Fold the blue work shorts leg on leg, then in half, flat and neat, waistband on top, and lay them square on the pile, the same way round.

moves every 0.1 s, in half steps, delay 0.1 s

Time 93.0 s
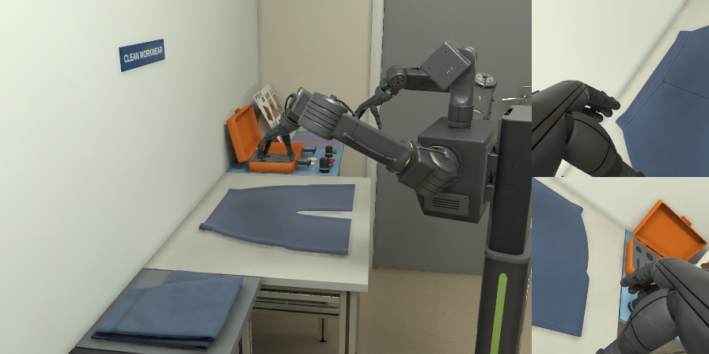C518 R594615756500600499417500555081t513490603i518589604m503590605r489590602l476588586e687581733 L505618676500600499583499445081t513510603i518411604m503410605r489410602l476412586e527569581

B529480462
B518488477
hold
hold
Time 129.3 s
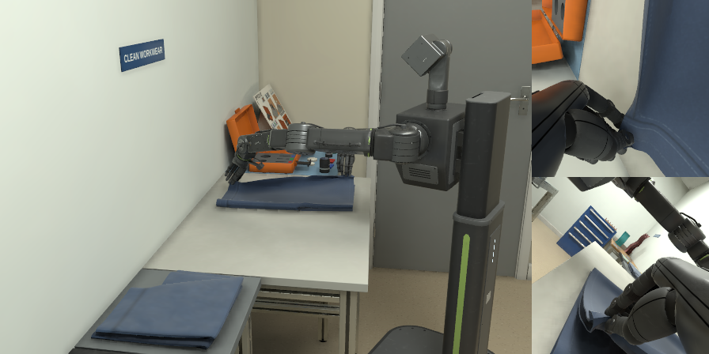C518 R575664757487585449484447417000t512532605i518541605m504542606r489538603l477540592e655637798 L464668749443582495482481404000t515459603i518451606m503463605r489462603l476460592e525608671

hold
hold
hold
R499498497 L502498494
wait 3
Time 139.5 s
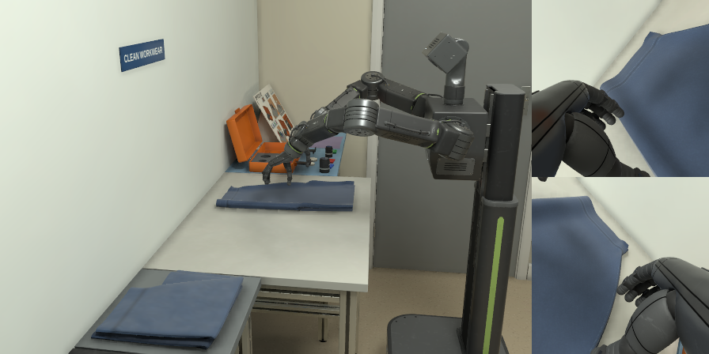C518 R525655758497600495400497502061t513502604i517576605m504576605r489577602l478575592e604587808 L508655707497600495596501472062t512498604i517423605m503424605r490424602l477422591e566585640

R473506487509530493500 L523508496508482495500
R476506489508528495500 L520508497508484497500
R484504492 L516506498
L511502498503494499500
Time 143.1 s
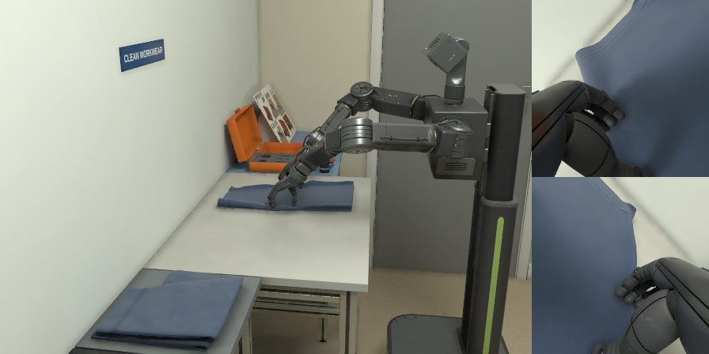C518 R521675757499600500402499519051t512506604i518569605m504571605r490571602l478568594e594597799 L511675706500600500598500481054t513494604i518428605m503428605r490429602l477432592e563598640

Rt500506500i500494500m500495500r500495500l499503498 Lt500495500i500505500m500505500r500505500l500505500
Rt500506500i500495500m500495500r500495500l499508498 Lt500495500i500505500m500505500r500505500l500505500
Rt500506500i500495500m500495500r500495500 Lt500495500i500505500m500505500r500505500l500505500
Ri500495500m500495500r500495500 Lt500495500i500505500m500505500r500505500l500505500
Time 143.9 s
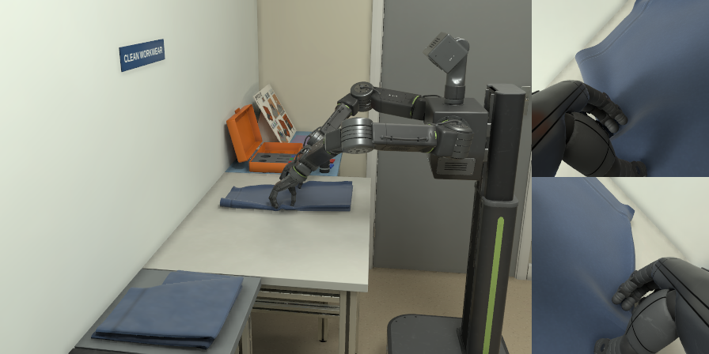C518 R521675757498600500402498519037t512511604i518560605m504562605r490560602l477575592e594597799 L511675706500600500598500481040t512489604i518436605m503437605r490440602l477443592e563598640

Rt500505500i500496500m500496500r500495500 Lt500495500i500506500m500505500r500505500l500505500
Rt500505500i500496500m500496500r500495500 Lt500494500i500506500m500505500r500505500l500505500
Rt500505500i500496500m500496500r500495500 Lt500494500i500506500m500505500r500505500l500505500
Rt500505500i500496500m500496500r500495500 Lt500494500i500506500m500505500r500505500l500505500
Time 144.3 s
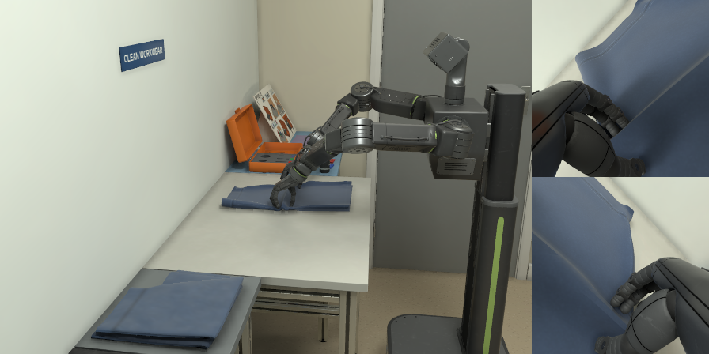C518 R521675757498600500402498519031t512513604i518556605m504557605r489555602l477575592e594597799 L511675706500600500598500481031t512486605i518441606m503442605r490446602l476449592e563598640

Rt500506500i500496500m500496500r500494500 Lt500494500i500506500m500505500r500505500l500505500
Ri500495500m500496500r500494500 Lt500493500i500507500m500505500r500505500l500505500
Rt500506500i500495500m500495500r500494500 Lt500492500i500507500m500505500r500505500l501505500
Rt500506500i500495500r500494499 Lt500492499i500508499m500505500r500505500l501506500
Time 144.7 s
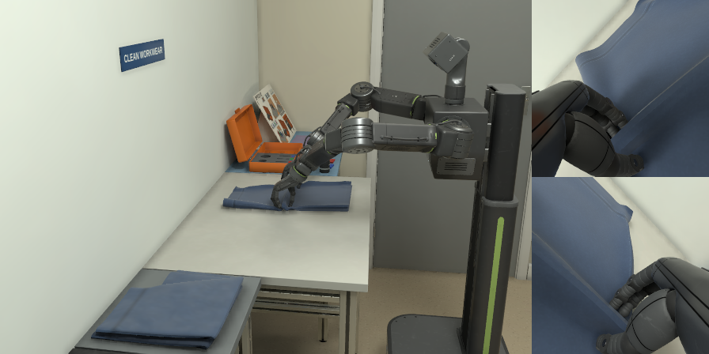C518 R521675757498600500402498519025t512515605i518551605m504553605r489549603l477575592e594597799 L511675706500600500598500481022t512482605i518447606m503447605r489451602l476455592e563598640

Rt500507500i500495500m499495500r500493499 L503504499500500500500t500491499i500509499m500505500r500505500
Rt500507500i500494500m499495500r500494499 Lt500491499i500509499m500505500r500506500
Rt500505500i500494500m500495500r500495500 Li500508499m500505500r500506500
Rt500503499i500493499m500495500r500495500 Lt500497500i500504499m500505500r500506500
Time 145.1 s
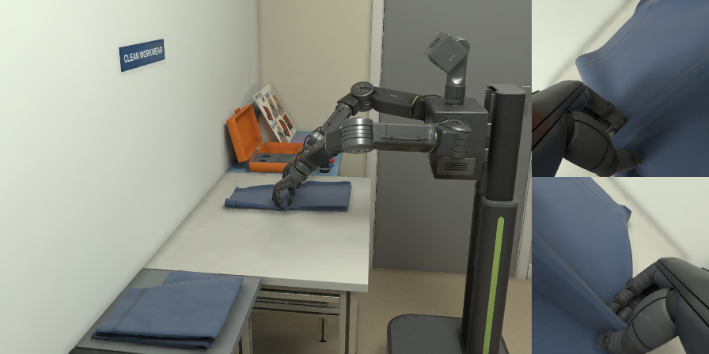C518 R521675757498600500402498519018t512517605i518547606m503548605r489542602l476575592e594597799 L511675706500600500598500481012t512478605i518453607m504453605r489457603l477460592e563598640

Ri500493498m500495500r500496500 Lt500498499i499502499m500505500r500505499
Ri499493498m500495500 Lm500506500
Rm500494500 Lm500506499
Rm500494500 Lt500495499i500502499
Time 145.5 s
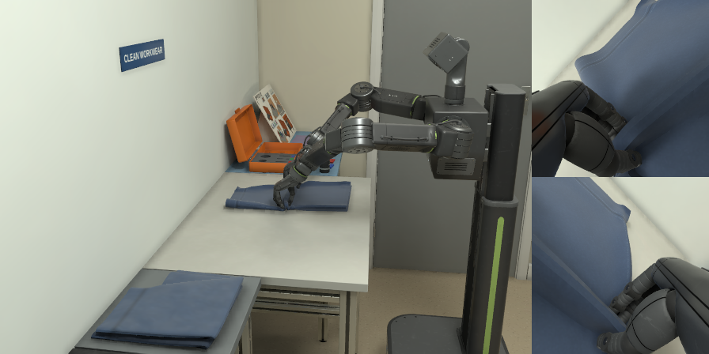C518 R521675757498600500402498519013t512516605i518541605m503542606r489539602l476575592e594597799 L511675706500600500598500481011t512479605i517454606m503458606r489461602l477460592e563598640

Rt501511499m500497499 Lt501480495i500509496m500504497
Rt502526493i499489495m501494496l500499500 Lt503467488i499516493m501507496
Rt504539485i498482491m501491494 Lt505459480i498520490m501509494
Rt505540482i498480489m501489494l500498500 L501504498i498520490m501510494
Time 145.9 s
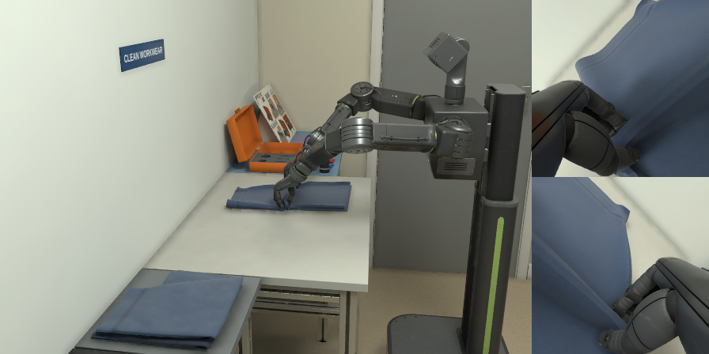C518 R521675757498600501402498519005t512522604i516539604m505541605r489539602l476573592e594597799 L511675706500600500598500481004t513473604i518456605m504458605r489461602l477460592e563598640

Rm500489494 Li498521490
Ri498481489 Lt505463480m500511494
Rt505538482i497480489m499488494 Li498522489m501512494
Rt505538481i497480488m500487493 Li498523489
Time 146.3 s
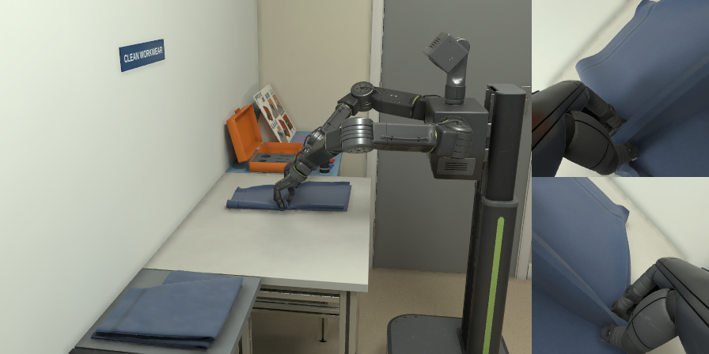C518 R521675757498600501402498519004t512523604i518539604m504540606r489539602l476571593e594597799 L511675706500600500598500481004t513473604i517456606m503458605r489461602l477460592e563598640

Lt505462480m501513494
Rt505539481 Lt505462479i498523488
Li497523488m502513493
Lt505461479
hold
Li497523488m502513493
R502504501 L503504499
R502498501499500497500 L503498499
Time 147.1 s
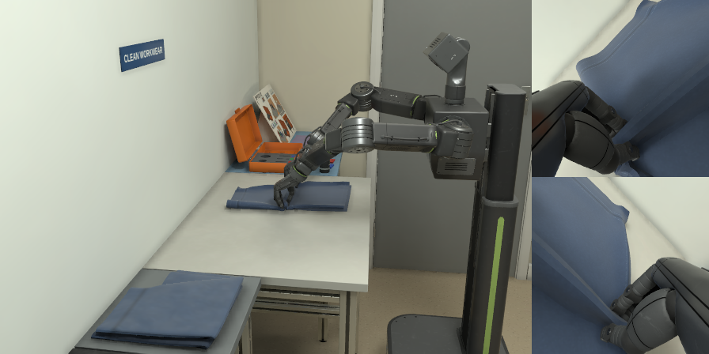C518 R521675757498600501402498519004t512523604i518539605m504540606r489539602l476571593e594597799 L511675706499600500598501481003t513473605i518456606m503458606r489461602l477460592e563598640

R501492503 L503492499
R499486502 L503486499
R500478500 L503478499
R500472500 L504472500t505461478m502514492
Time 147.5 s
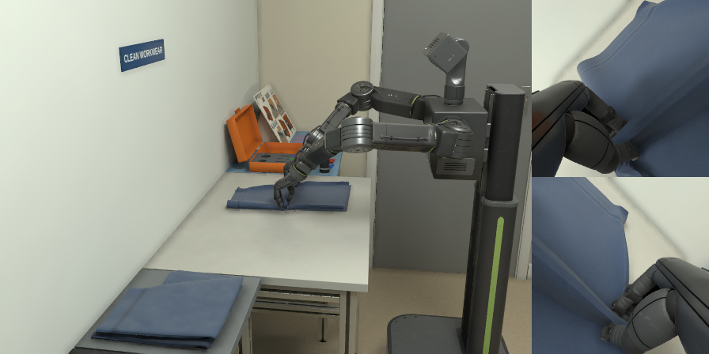C518 R520673757499600500402499518004t513524604i518540605m503540606r489540603l476571593e595596799 L511673706500600500598500481003t513473605i518456606m503458606r489460603l477460592e564597639

R502466501 L504466500
R502462501 L503462499
R502458501 L503456499e505474498
R500454500 L503454499
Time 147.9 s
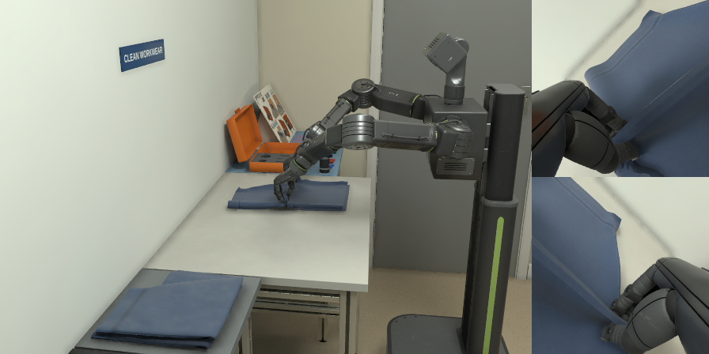C518 R520667757499600500402499519004t513524604i518540605m503540606r489540603l476572593e596593800 L511668706500600500598500481003t513473605i518456606m503458606r489460603l477460592e564594638

R502450501 L503448499
R502446501e507470498 L503446499
R503446499 L503446499
R503448499 L503450499
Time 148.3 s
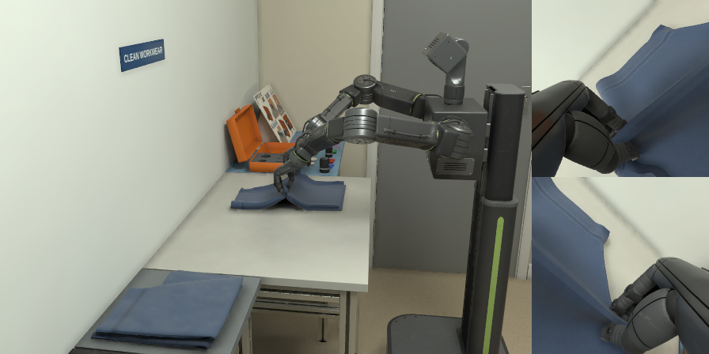C518 R520659757499600500402499519004t513524604i518540605m503540606r489540603l476572593e597589801 L511660706500600500598500481003t513473605i518456606m503458606r489460603l477460592e566589637

R503462499501500498500 L503462499
hold
R502490501
hold
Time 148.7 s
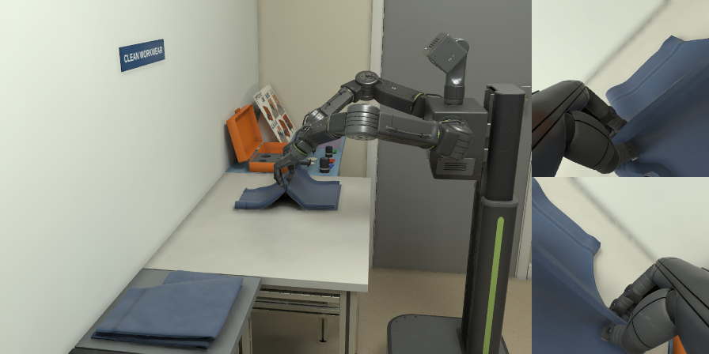C518 R520655757499600500402499519004t513524604i518540605m503540606r489540603l476572593e598586801 L511655706500600500598500481003t513473605i518456606m503458606r489460603l477460592e566587636

hold
hold
R503488499 L503488499
R503478499 L503476499
R503466499 L503466499
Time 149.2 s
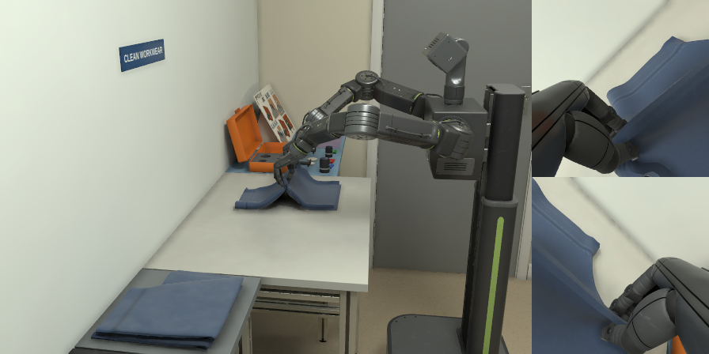C518 R520654757500600500402499519004t513524604i518540605m503540606r489540603l476572593e598586801 L511654706500600500598500481003t513473605i518456606m503458606r489460603l477460592e567587636

R503458499 L503458499e506480502
R502450501 L502452501e507476503
R504446501 L502446501
R504442501499500502500 L503442499
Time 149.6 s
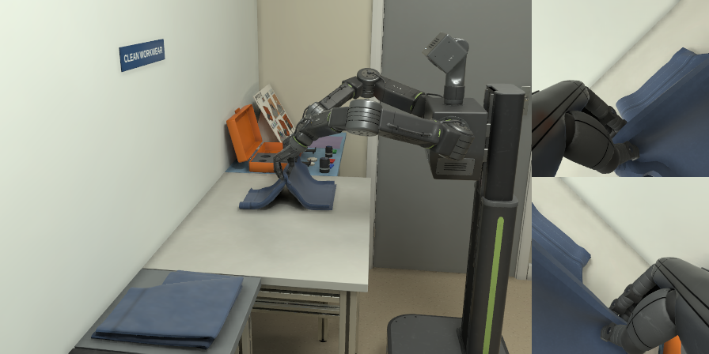C518 R520647757499600500402499519004t513524604i518540605m503540606r489540603l476572593e600583801 L511647706500600500598500481003t513473605i518456606m503458606r489460603l477460592e568583636

R504442500500500504500 L503440499501500503500
R503440499502500507500e511472498 L503440499502500507500
R503438499503500510500 L504440500502500511500
R504438500502500511500 L505438498501500513500
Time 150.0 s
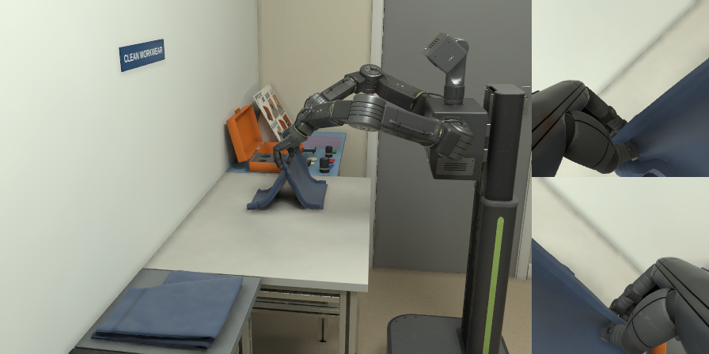C518 R520636757495600501402495519004t513524604i518540605m503540606r489540603l476572593e602579801 L511636706496600501598504481003t513473605i518456606m503458606r489460603l477460592e570579634

R504438500503500514500 L505438498503500514500
R504440500503500514500 L504438500503500514500e514474492
R504442500503500514500 L504442500503500514500e513476494
R504442500503500514500 L504442500502500511500e513476494
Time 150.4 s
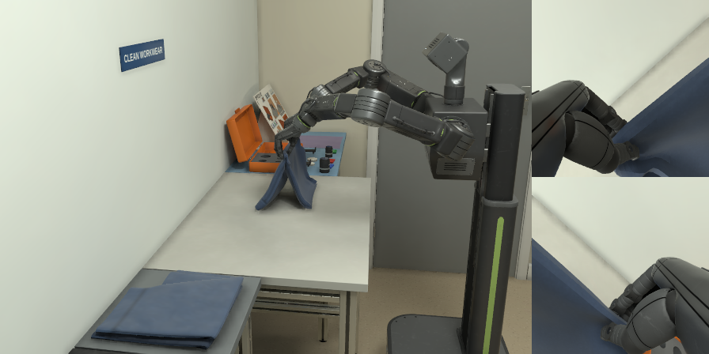C518 R520627757488599503403487518004t513524604i518540605m503540606r489540603l476572593e605575802 L511627706488599502598512481003t513473605i518456606m503458606r489460603l477460592e572575633

R504446500501500513500 L504444500502500511500e513480494
R504446500502500511500 L504446500502500511500e512482496
R504450500502500511500 L504450500502500511500e510484495
R504452500502500511500 L503452499502500511500e510484495
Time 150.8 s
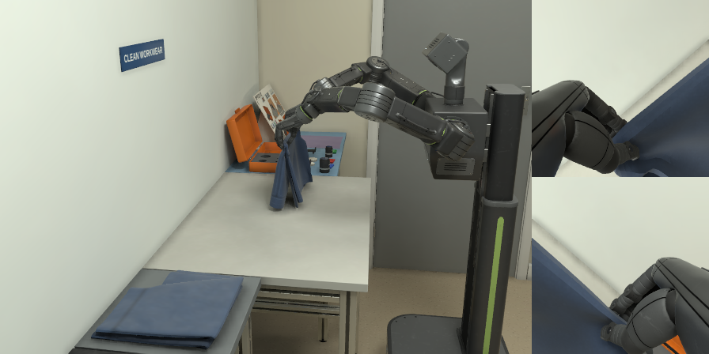C518 R520619757481598504404481518004t513524604i518540605m503540606r489540603l476572593e607572803 L511619706482598503597518481003t513473605i518456606m503458606r489460603l477460592e574572631

R504456500502500511500 L503456499502500511500
R504462500503500510500 L503460499503500510500
R504466500502500507500 L504466500503500510500
R503472499502500507500 L505472498
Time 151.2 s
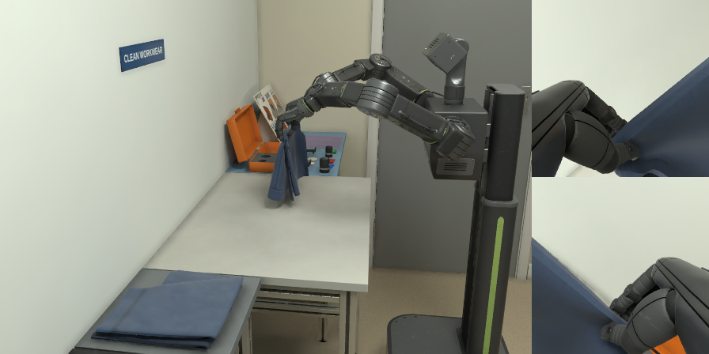C518 R520613757477597505405476518004t513524604i518540605m503540606r489540603l476572593e609570803 L511613706477597504596523482003t513473605i518456606m503458606r489460603l477460592e576570631

R503476499 L503476497
R503482499 L503482499500500504500
R503488499501500503500 L503488499
R503492499
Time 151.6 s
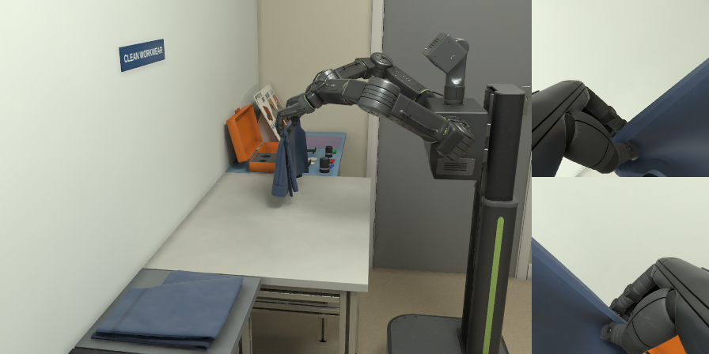C518 R520610757475597505405474518004t513524604i518541605m503540606r489540603l476572593e610569803 L511610706475597505595525482003t513473605i518456606m503458606r489460603l477460592e576569630

hold
hold
hold
hold
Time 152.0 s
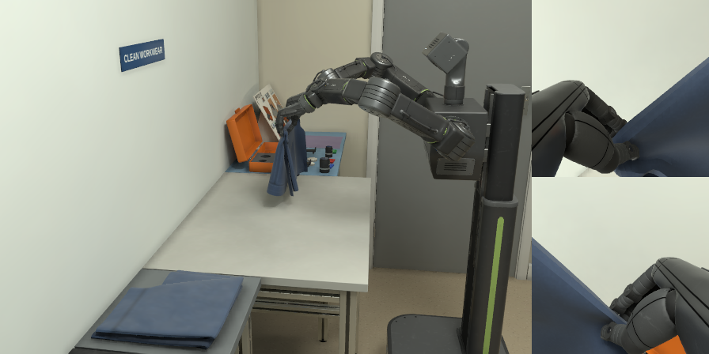C518 R520610757474596505405474518004t513524604i518541605m503540606r489540603l476572593e610569803 L511610706475597505595526482003t513473605i518456606m503458606r489460603l477460592e576569630

hold
hold
hold
hold
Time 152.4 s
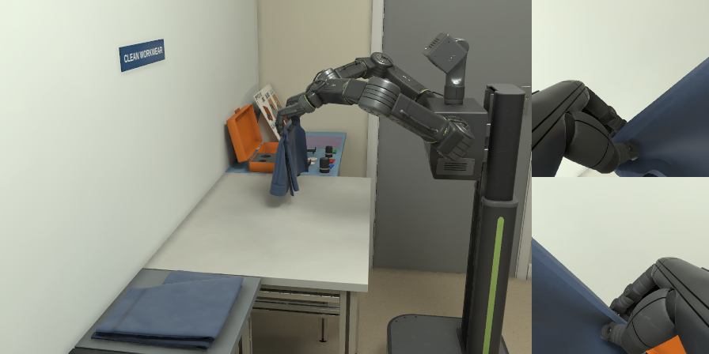C518 R520610757474596505405474518004t513524604i518541605m503540606r489540603l476572593e610569803 L511610706475597505595526482003t513473605i518456606m503458606r489460603l477460592e576569630

hold
hold
hold
hold
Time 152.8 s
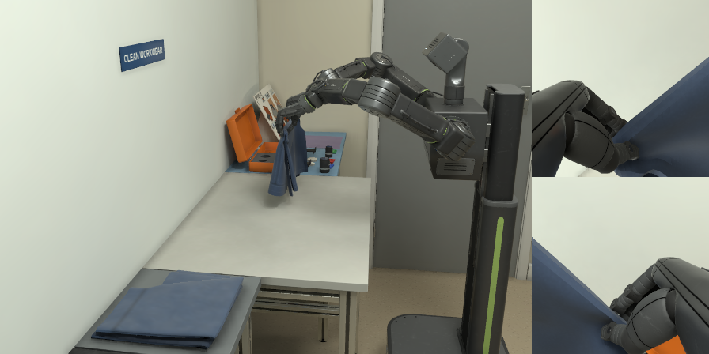C518 R520610757474596505405474518004t513524604i518541605m503540606r489540603l476572593e610569803 L511610706475597505595526482003t513473605i518456606m503458606r489460603l477460592e576569630

hold
B500502500
B500508500
B500518500
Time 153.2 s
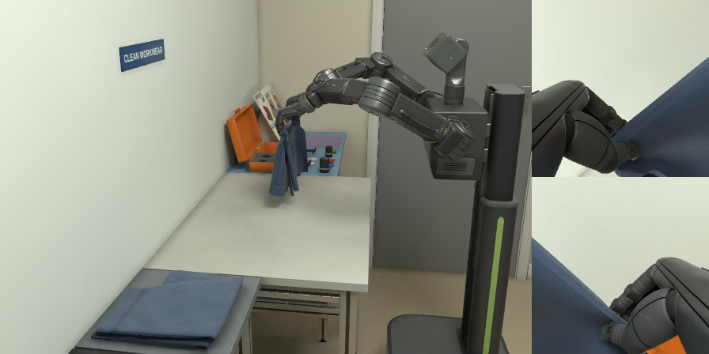C518 R520610756474596505405474518004t513524604i518541605m503540606r489540603l476572593e610569802 L511610705475597504595526481003t513473605i518456606m503458606r489460603l477460592e576569629

B500529500
B500539500
B500547500
B500553499
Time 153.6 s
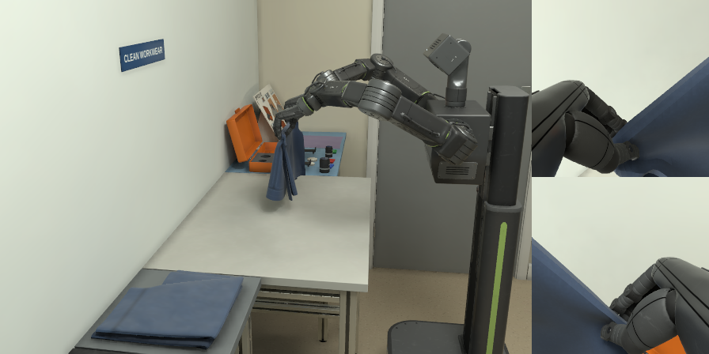C518 R517610740474596505405474518004t513524604i518541605m503540606r489540603l476572593e606569785 L508610689475597505595526482003t513473605i518456606m503458606r489460603l477460592e573569612

B499558499
R504498501 B499562499
B500564500
B500565500
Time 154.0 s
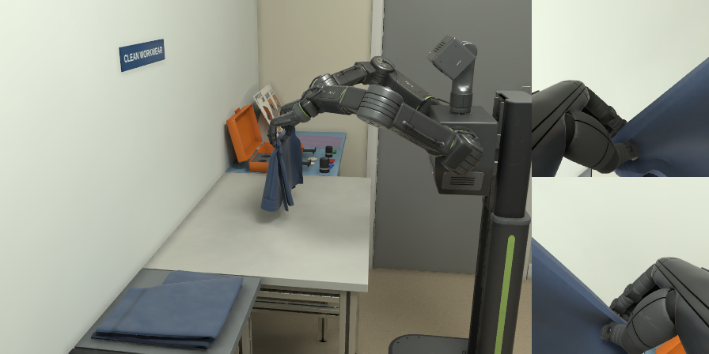C518 R512610714474596505405473518004t513524604i518541605m503540606r489540603l476572593e602569760 L503610663475597505595526481003t513473605i518456606m503458606r489460603l477460592e568569587

B500564500
B500561499
B500556499
B499550500
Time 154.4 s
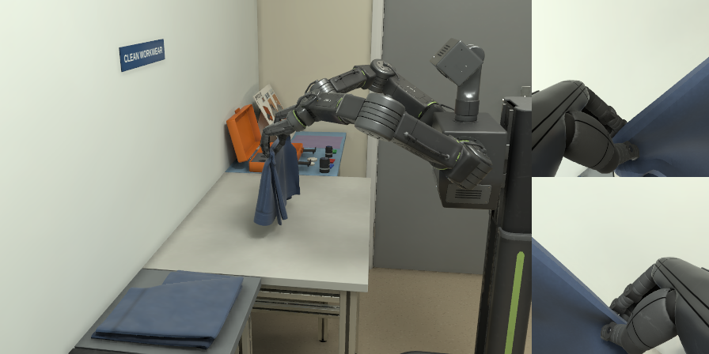C518 R507610684474596506405474518004t513524604i518541605m503540606r489540603l476572593e597569733 L497610633475597505595526481003t513473605i518456606m503458606r489460603l477460592e563569560

B499543500
B500534500
B500525500
B500515500
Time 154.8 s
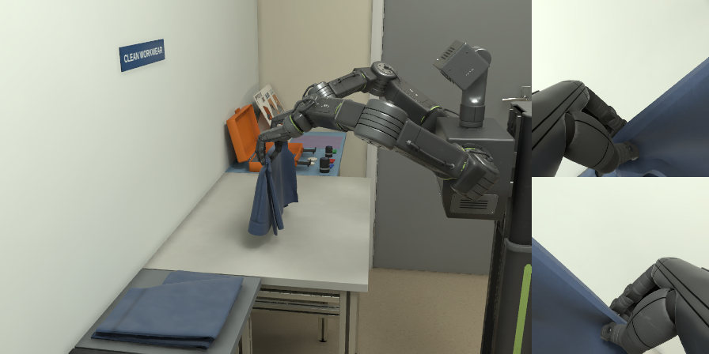C518 R504610671474596506405474518004t513524604i518541605m503540606r489540603l476572593e594569718 L495610620475597505595526481003t513473605i518456606m503458606r489460603l477460592e560569545

hold
hold
B500500500
R503498499 L503498499
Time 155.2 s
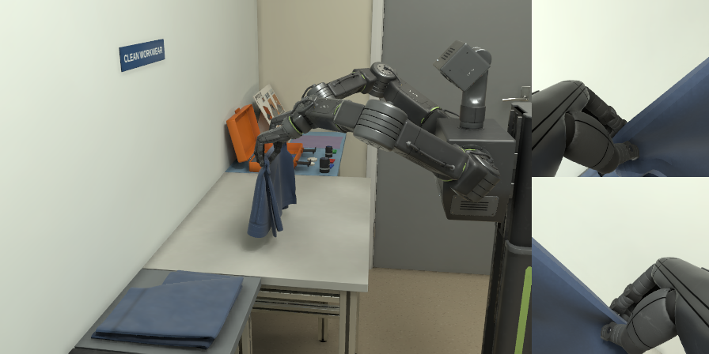C518 R504610671474596505405474518004t513524604i518541605m503540606r489540603l476572593e594569716 L495610620475597505595526481003t513473605i518456606m503458606r489460603l477460592e560569543

hold
hold
hold
hold
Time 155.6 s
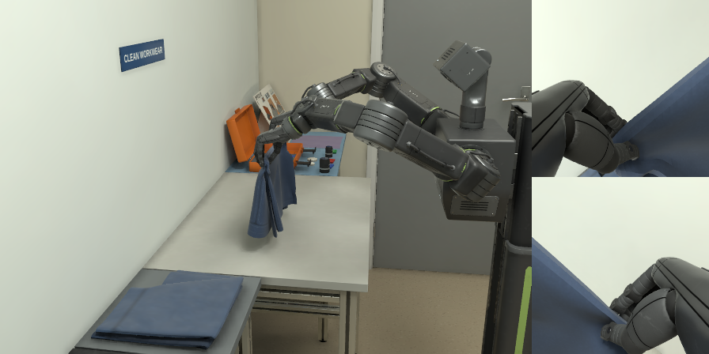C518 R504610671474596505405474518004t513524604i518541605m503540606r489540603l476572593e594569716 L495610619475597505595526481003t513473605i518456606m503458606r489460603l477460592e560569543

hold
hold
hold
hold
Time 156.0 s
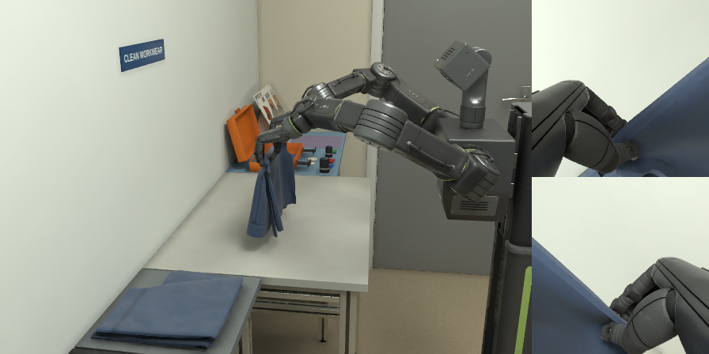C518 R504610671474596505405474518004t513524604i518541605m503540606r489540603l476572593e594569716 L495610620475597505595526481003t513473605i518456606m503458606r489460603l477460592e560569543

hold
hold
hold
hold
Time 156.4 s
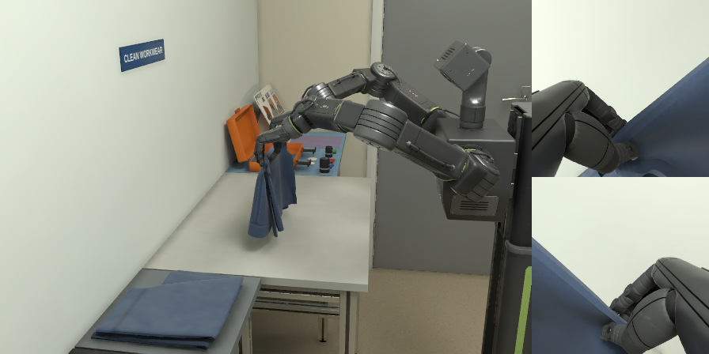C518 R504610671474596505405474518004t513524604i518541605m503540606r489540603l476572593e594569716 L495610620475597505595526481003t513473605i518456606m503458606r489460603l477460592e560569543

hold
hold
hold
hold
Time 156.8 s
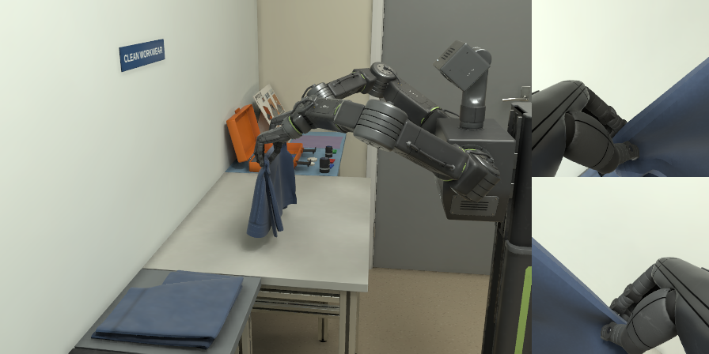C518 R504610671474596505405474518004t513524604i518541605m503540606r489540603l476572593e594569716 L495610620475597505595526481003t513473605i518456606m503458606r489460603l477460592e560569543

hold
hold
hold
hold
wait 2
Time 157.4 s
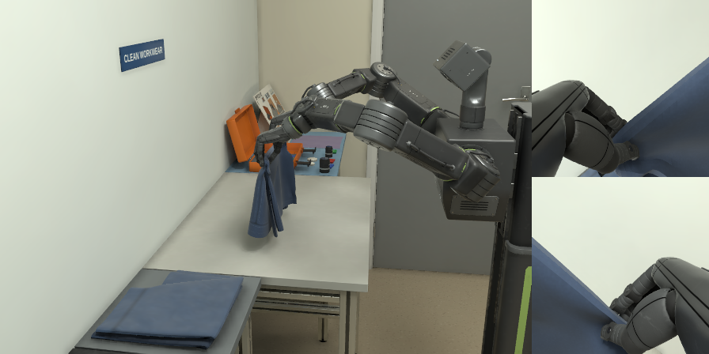C518 R504610671474596505405474518004t513524604i518541605m503540606r489540603l476572593e594569716 L495610620475597505595526481003t513473605i518456606m503458606r489460603l477460592e560569543

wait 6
B500503500
B500511500
B500521500
B500530500
